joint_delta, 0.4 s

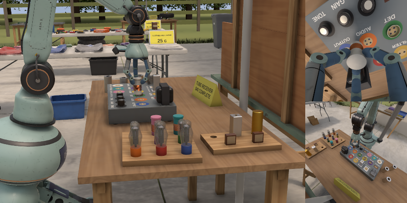R joints -8 -7 119 -3 57 -22, 334 43 153, -1 -1 -100, 85 53 -2, 26, tips 0 -20 146, 18 11 147, -18 11 146. Torso joints 148. Base. Camera 188 -1429 459, 13 96 -26, 99 -14 -2

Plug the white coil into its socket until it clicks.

R342531465473515664485t500513494i483490491m517491491 B500500500
